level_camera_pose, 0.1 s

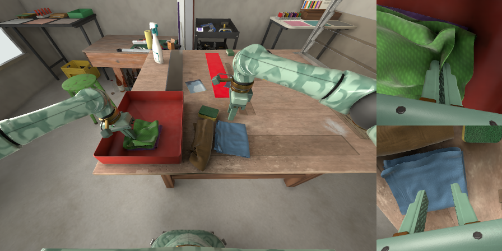R 175 373 376, 0 100 -1, 17 1 99, 34. L -247 469 332, 28 96 1, -96 28 1, 3. Base. Head 0 50. Camera 496, 0 77 64, 100 0 0
R544593344500600499517501599034 L438617333528596501404528501003 B500500500 E500500

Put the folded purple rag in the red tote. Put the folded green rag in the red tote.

L438617333527596500404527501001
